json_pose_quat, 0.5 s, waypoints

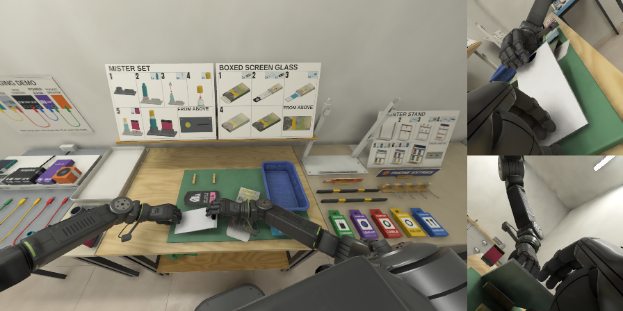R 409 -27 64, 28 76 -59, 16 57 81, 32, tips 13 17 104, 18 62 106, 3 62 105, -10 62 102, -23 64 92. L 444 124 26, -2 -26 -97, 8 96 -26, 14, tips 13 -26 104, 18 -53 105, 3 -53 105, -11 -54 102, -23 -55 92. Base. Camera 130 -24 662, 67 -22 -71, -31 -95 0
{"right": {"position": [0.409, -0.027, 0.064], "rotation": [0.090, 0.134, 0.880, 0.446], "gripper": 0.032, "thumb": [0.013, 0.017, 0.104], "index": [0.018, 0.062, 0.106], "middle": [0.003, 0.062, 0.105], "ring": [-0.010, 0.062, 0.102], "little": [-0.023, 0.064, 0.092]}, "left": {"position": [0.444, 0.124, 0.026], "rotation": [0.005, -0.042, -0.990, 0.131], "gripper": 0.014, "thumb": [0.013, -0.026, 0.104], "index": [0.018, -0.053, 0.105], "middle": [0.003, -0.053, 0.105], "ring": [-0.011, -0.054, 0.102], "little": [-0.023, -0.055, 0.092]}, "base": [0.000, 0.000, 0.000]}

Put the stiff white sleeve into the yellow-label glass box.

{"right": {"position": [0.411, -0.019, 0.060], "rotation": [0.064, 0.121, 0.879, 0.456], "gripper": 0.031, "index": [0.018, 0.060, 0.106], "middle": [0.003, 0.060, 0.105], "ring": [-0.010, 0.060, 0.102]}, "left": {"position": [0.444, 0.124, 0.025], "rotation": [0.005, -0.043, -0.990, 0.133], "gripper": 0.015, "index": [0.018, -0.055, 0.106], "ring": [-0.011, -0.053, 0.102]}}
